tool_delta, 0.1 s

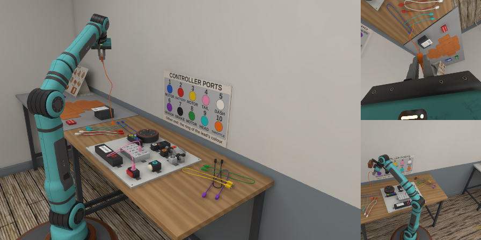R -458 212 1676, -13 86 49, -96 0 -26, 12. Base. Camera 725, 1 33 94, 100 -3 0

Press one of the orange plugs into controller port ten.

R500500500500500500488 B500500500
